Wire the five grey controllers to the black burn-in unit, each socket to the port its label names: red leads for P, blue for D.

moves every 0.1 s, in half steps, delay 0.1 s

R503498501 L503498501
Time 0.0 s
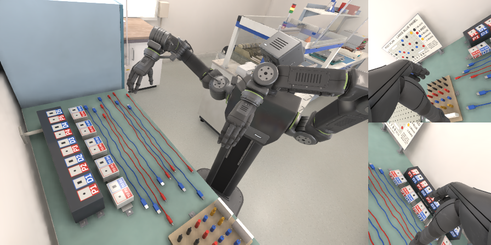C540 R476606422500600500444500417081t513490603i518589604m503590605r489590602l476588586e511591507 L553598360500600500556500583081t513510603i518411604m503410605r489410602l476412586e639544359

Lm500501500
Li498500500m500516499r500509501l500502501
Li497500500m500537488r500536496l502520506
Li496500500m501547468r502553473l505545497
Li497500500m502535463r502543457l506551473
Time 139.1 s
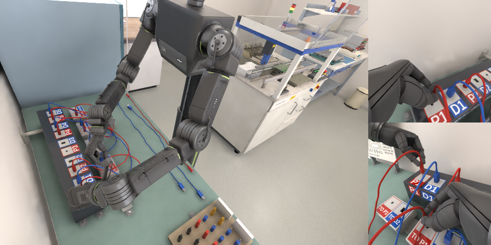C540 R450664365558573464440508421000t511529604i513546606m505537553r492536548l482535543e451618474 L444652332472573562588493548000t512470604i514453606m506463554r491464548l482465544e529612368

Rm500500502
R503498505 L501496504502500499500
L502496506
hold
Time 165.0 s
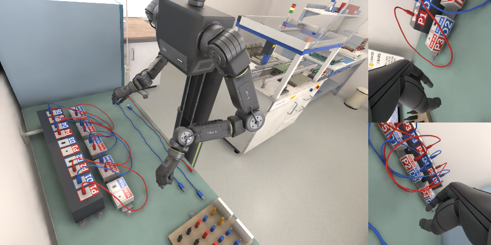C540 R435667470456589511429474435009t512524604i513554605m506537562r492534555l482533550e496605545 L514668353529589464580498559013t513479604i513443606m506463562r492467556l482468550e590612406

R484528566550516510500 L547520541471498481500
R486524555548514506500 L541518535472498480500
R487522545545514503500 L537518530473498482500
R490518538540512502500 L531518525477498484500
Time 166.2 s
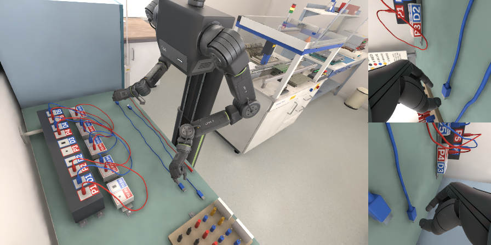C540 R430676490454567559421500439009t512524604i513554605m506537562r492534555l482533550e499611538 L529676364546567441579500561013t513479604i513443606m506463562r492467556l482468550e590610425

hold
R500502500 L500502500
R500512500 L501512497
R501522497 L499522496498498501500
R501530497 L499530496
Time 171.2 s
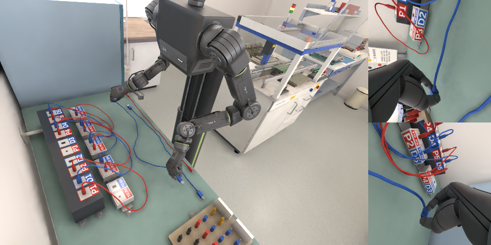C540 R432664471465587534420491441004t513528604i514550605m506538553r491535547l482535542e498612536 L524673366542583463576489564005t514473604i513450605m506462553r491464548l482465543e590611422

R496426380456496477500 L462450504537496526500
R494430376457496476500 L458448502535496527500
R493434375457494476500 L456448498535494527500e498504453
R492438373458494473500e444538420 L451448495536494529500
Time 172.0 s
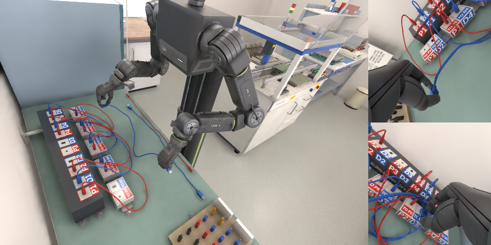C540 R431644430490599490419486443004t513528604i514550605m506538553r491536547l482535542e483624515 L510658367517599501576486563005t514473604i513450605m506462553r491464548l482465543e590612409

R483464367459494472500e397504429 L428460476537496533500
R479472365459494472500e403496428 L422466470535496534500e461512432
R476482364461494471500e412492427 L417472466535496534500e460510426
R473492364464494471500e415486424 L411480461536496536500t499493498i501508497
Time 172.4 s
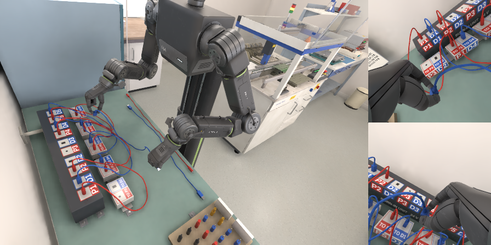C540 R429638408505595469419486443003t514529604i513551605m506538553r492536547l482535542e468626503 L498651364500598520577488562005t514473604i513450605m506462553r491464548l482465543e584615401

R472502365466494470500e415478427 L405490455535496537500t499491498i501510497
R472514372469492468500e413470431 L403506452533498538500t500490497i502512496r500500499
R471526382473492467500e414464433 L404518451531498539500t501488496i502513496
R470540397480492467500t501514495e419458436 L411534454530498540500t502486495i503514495m500500499
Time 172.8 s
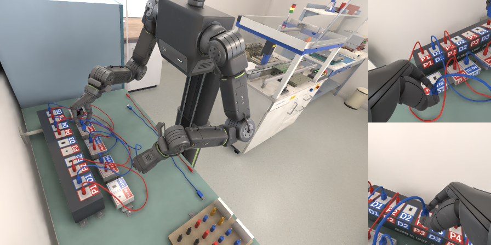C540 R426637386521586453419488442003t514529604i513551605m506538553r492536547l482535542e455623491 L483649358481591538578491562004t512473604i513450605m506462553r491464548l482465543e575617391

R470550412484492470500e432458438 L421546457526498538500t502484494i503515494
R473558431490494475500e452466443 L434558463521498532500
R480562448492496481500e471474450 L447566471514498524500t502485495
R486560468 L463564481508498516500i501516494
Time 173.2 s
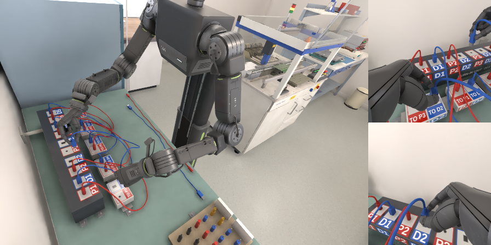C540 R422643370537576447421497439003t514529604i513551605m506538553r492536547l482535542e444617481 L469655351464578551579497561003t512472604i515450605m506462553r491464547l482465543e564620387

R490550485497500492500 L480556492
R495534496 L492538498
hold
Lt502486496i503515495
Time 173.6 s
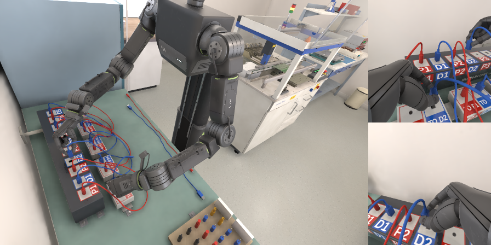C540 R421652365542573446421500438003t514529604i513551605m506538553r492536547l482535542e442615476 L464664348458573554579500561004t512473604i513450605m506462552r491464547l482465543e557621386

Rt500514495i503484494 Lt502491498i502510497
Lt501493498i501509497
Lt501492498m499500501
hold
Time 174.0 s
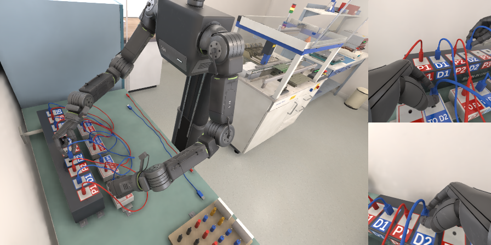C540 R420653366542573446421500438003t513529604i514551605m506538553r492536547l482535542e442615476 L464665348458573554579500561004t512473604i514450606m506462552r491464547l482465543e557621386

hold
L502498503
L503496505
hold
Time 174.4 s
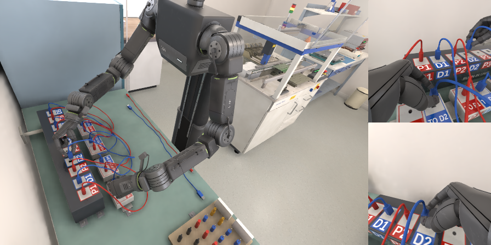C540 R420653366542573446421500438003t513529604i514551605m506538553r492536547l482535542e442615476 L464665348458573554579500561005t512474605i513451606m505462553r491464547l482465543e557622386

hold
hold
L499498503
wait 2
R499502503502506503500 L498500501509494499500
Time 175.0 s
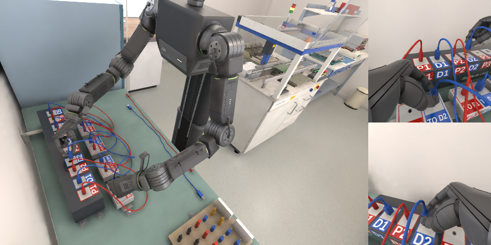C540 R420653366542573446421500438003t513529604i514551605m506538553r492536547l482535542e442615476 L465665348458573553579500561005t512474605i513451606m505462553r491464547l482465543e557622387

R497506502503510505500 L499502498515490497500
R498506501503512505500 L499504498515488497500
R498504501 L500504500511492498500
R501504502 L501504502
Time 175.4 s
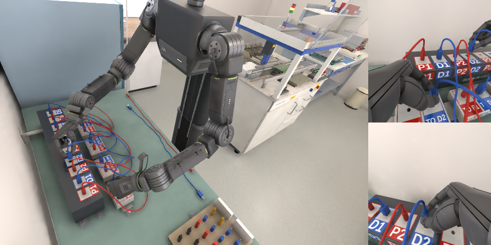C540 R420654365538575446419500442003t513529604i514551605m506538553r492536547l482535542e444616475 L464665348456570556576495565005t512474605i513451606m505462553r491464547l482465543e556622387

R499506503501502502500 L499506503
R499508503 L499506503
R499508503 L499508503
R501510502 L502510503
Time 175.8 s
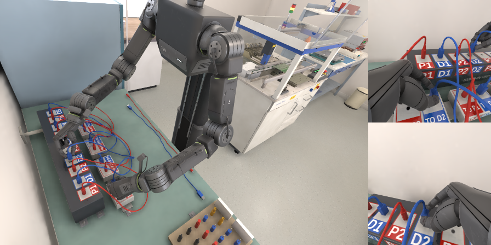C540 R420655365537575446418499443003t513529604i514551605m506538553r492536547l482535542e445616475 L464666348456570557575494565005t512474605i513451606m505462553r491464547l482465543e556622387

R501512502 L502512503
R501514502 L502514503
R501516502 L501516502
R501514502 Lt501489497i501510497
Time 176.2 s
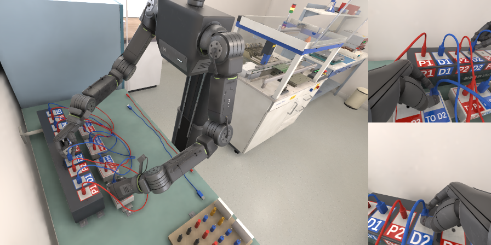C540 R420656365537575445418499443003t513529604i514551605m506538553r492536547l482535542e445616474 L464668348456570557575494565005t512474605i513451605m505462553r491464547l482465543e555622387

R501512502 Lt501487496i502511496
L498504501t501486496i502513495
Lt501484495i503515494
Lt501483494i503516494m500500499
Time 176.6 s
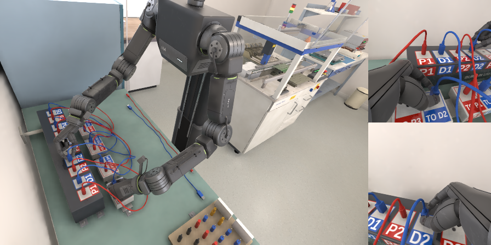C540 R419657365537575445418499443003t514529604i514551605m506538553r492536547l482535542e445616474 L464669348456570557575494565004t513474605i513452605m505462553r491464547l482465543e555622387

Lt501482494i503517493
hold
Lt501479492i502519491
L500500500t502473489i502525487
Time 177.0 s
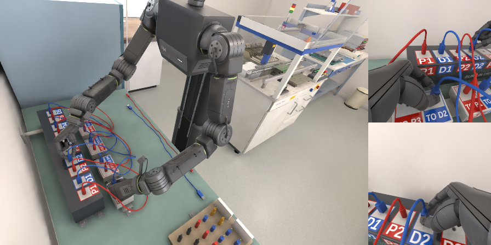C540 R419657365537575445418499443003t514529604i514551605m506538553r492536547l482535542e445616474 L464669348456570557575494565004t514474605i516452606m505462552r491464547l482465543e555622387

Lt502473488
L502504499
L503506501t502473488
L501510502
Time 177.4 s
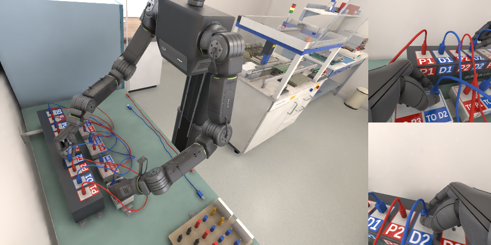C540 R419657365537575445418499443003t514529604i514551605m506538553r492536547l482535542e445616474 L464669348456570557575494565003t513473604i513452605m505462552r491464547l482465543e555622387

L501510502
L501512502
L501512502
hold
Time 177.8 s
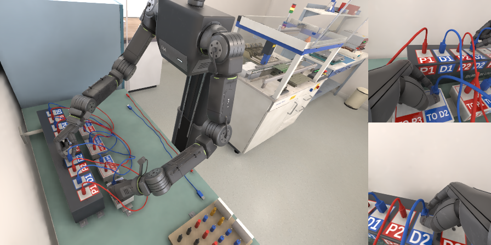C540 R419657365537575445418499443003t514529604i514551605m506538553r492536547l482535542e445616474 L464670348456569557575494566003t514473604i514452605m505462552r491464547l482465543e554622387

L499510503
hold
hold
R502500499t501510497i501488496 L502504506t500480492i504520491
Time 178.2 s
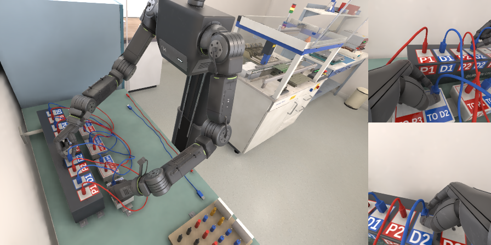C540 R419657366537575445418499443003t514529604i514551605m506538553r492536547l482535542e445616474 L464670348456569557575495566003t514473604i514452605m505462552r491464547l482465543e554622387

R502496499t500504499i500496499 L502498506t500493498i501507498
Rt500499500i500501500 Lt500501500i500499500
R503494501t500499500i500501500 L502496506t500501500i500499500
R501490502t500498500i500502500 L502490506t500502500i500499500
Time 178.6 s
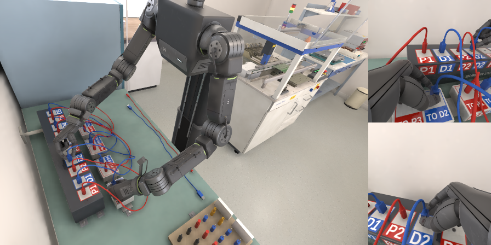C540 R419657365537575446418499443006t513527604i514553606m506538553r492536547l482535542e445616474 L464670348456570557575494565006t514475604i513449606m505462552r491464547l482465543e555622387

R502484503t500498500i500502500 L502480506t500502500i500499500
R502480503t500497500i500503500 L502472503t500505500i500494500m500500501r500501501l500501501
R502478503m500499502r500500501l500500501 L502470503t499504500i499493499m500500502r500500503l500500502
R501482502t500498500m500499505r500498503l500499503 L501476502t499501500i499495499m500500505r500501505l500501503
